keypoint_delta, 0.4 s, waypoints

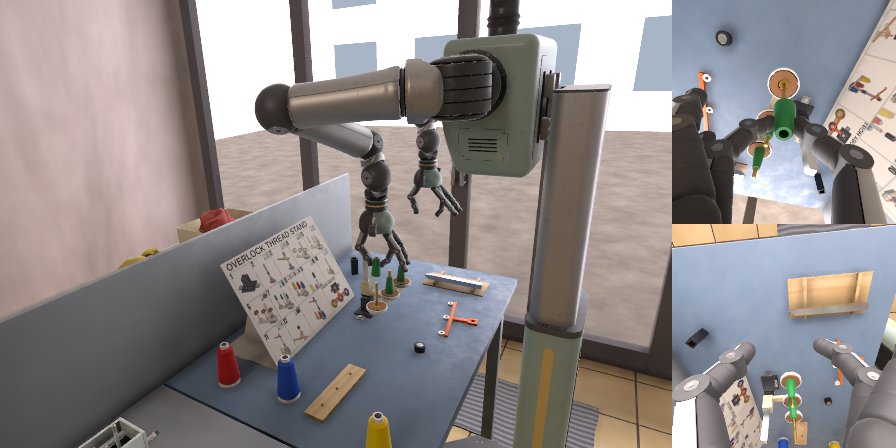R 284 455 1402, 0 100 0, 85 0 -53, 56, tips 0 -38 145, 23 102 129, 0 36 146, -23 103 129. L 85 483 1073, -1 100 0, -96 -1 27, 13, tips 0 16 144, 23 -78 145, 0 -14 146, -23 -78 145. Base. Camera 701, -2 33 94, 100 5 0

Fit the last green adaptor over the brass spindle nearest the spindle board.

R498499498497500502505500498t500500500i500500500m500501500r500500500 L500512499512499497488499504t500489496i500500500m500518492r500500500
